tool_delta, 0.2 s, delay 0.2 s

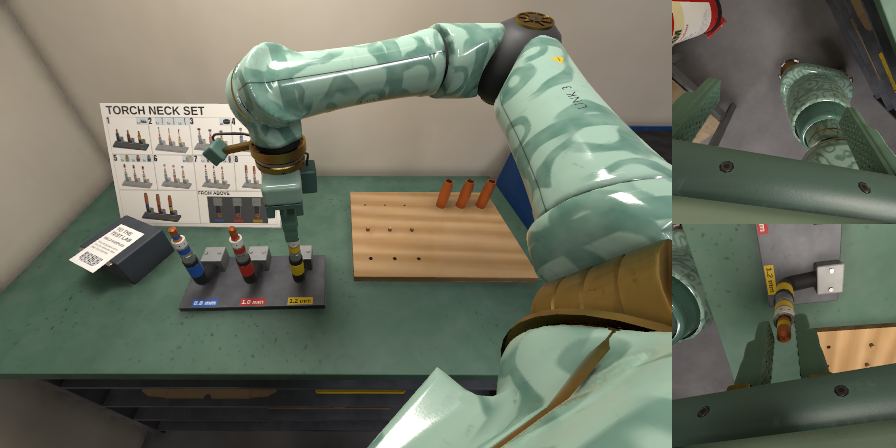R -72 313 315, 0 100 0, -14 0 99, 21. L -408 213 -47, 0 100 0, 77 0 64, 110. Base. Head -40 44. Camera 511, 0 69 72, 100 0 0

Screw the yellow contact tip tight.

R500500500499500399500 L500500500 B500500500
